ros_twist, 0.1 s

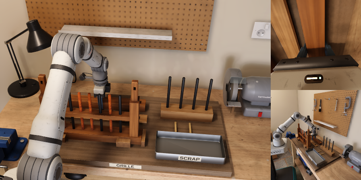R 650 64 48, 0 0 -100, 97 23 0, 50. Camera -455 -477 1001, 77 26 -58, 32 -95 1

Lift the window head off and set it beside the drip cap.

twist: {linear: {x: 0.002, y: -0.002, z: -0.009}, angular: {x: 0.00, y: 0.00, z: 0.00}}
gripper: {position: 0.062}
